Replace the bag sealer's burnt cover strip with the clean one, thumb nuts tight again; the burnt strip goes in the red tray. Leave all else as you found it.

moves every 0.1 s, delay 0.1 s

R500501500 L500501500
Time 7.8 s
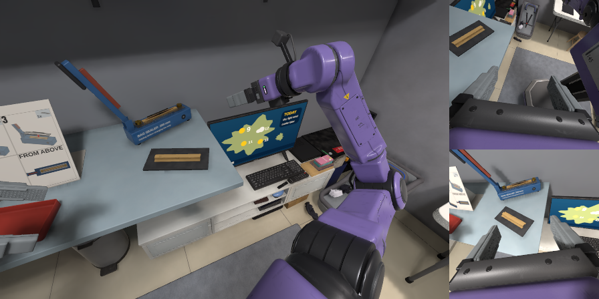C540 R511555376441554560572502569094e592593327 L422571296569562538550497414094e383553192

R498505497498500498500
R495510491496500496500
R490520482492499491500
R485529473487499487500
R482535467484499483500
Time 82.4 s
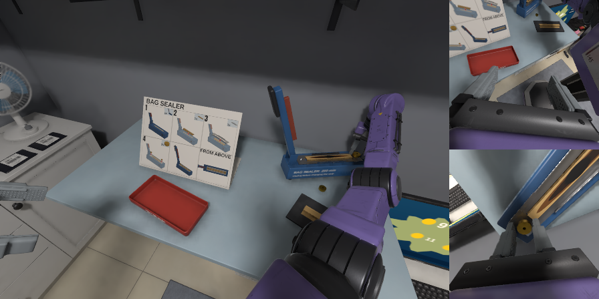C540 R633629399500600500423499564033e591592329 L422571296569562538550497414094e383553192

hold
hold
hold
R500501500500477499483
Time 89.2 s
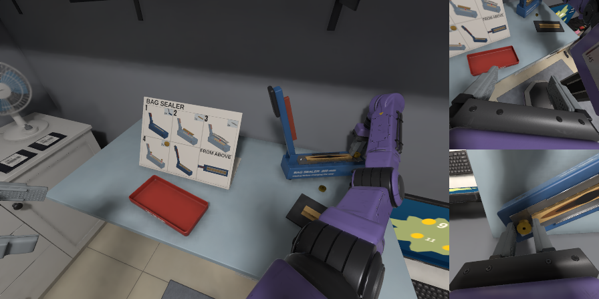C540 R633629399500600500405500530033e591591328 L422571296569562538550497414094e383553192

R500501500501545500500
R500501500500523500500
R500501500
R500501500500501500500
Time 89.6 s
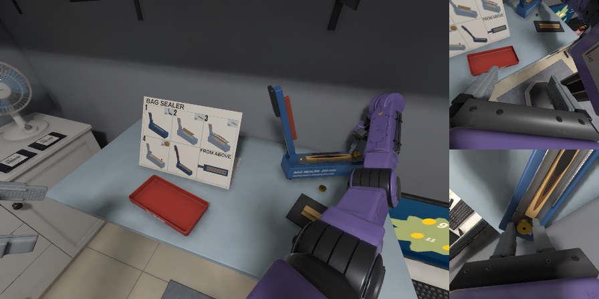C540 R633629399500600501431500572033e591593329 L422571296569562538550497414094e383553192

hold
hold
hold
R499501500499477500483
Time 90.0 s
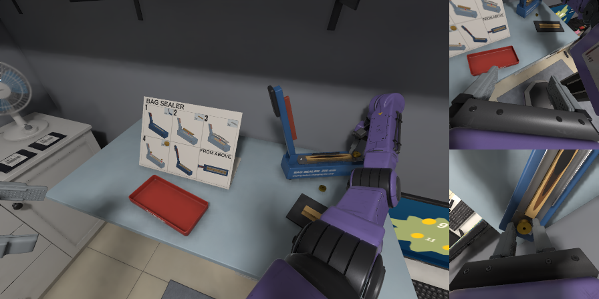C540 R633629399500600501431500573033e590593329 L422571296569562538550497414094e383553192

R499500500499455500500
R500500500499436500500
R500500500500432500500
R500500500500431500500
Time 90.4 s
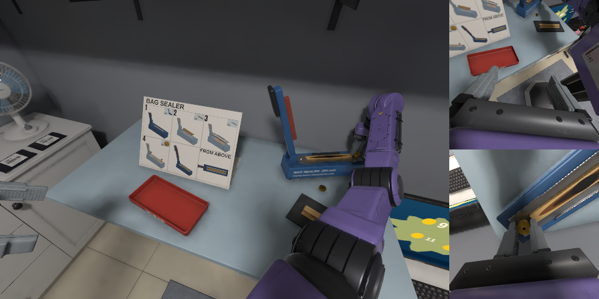C540 R633629399500600500404500529025e591592328 L422571296569562538550497414094e383553192

R500500500499432500500e504491497
R500500500499432500500
R500500500499432500500
R500500500499432500500
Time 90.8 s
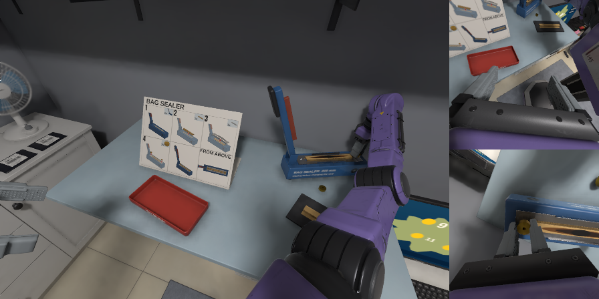C540 R633629400500600500413500450024e592590328 L422571296569562538550497414094e383553193

R500500500499432500500
R500500500500431500500
R500500500500431500500e505492497
R500500500500431500500
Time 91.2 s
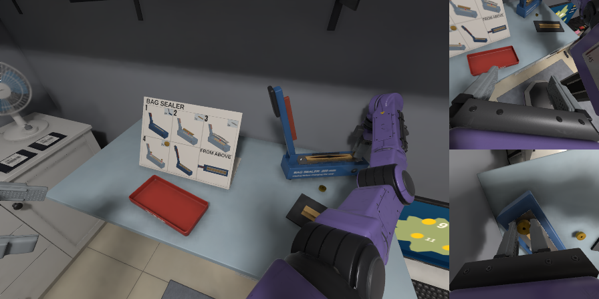C540 R633629399500600500477500403024e593589327 L422571296569562538550497414094e383553192

R500500500499436500500
R500500500499455500500
R500501500500480500510
R500501500500515500509
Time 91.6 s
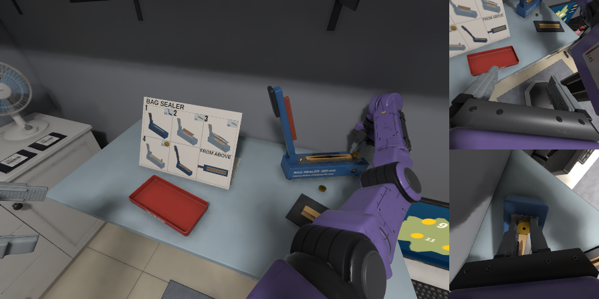C540 R633629399500600500543500410025e594587326 L422571296569562538550497414094e383553192

R500501500500543500500
R500501500500562500500
R500501500500568500500
R500501500500569500500
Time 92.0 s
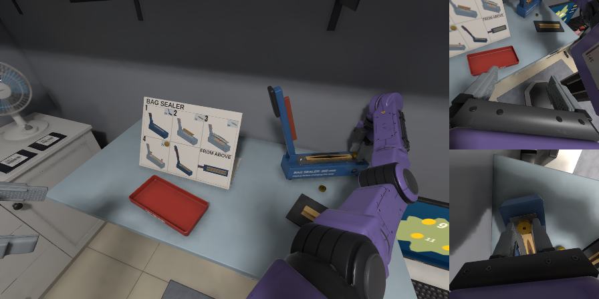C540 R633629400500600500496500400033e594588326 L422571296569562538550497414094e383553192

R500501500500568499500
R500501500500568500500e498501501
R500501499500568500500
R500501500500568500500
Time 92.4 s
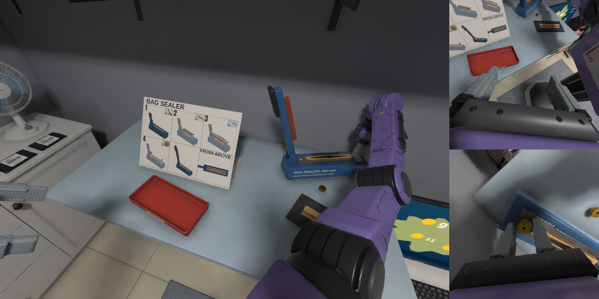C540 R633629399500600500425500434033e593589327 L422571296569562538550497414094e383553192

R500501500500568500500
R500501500500568500500
R500501500500569500500
R500501500500569500500
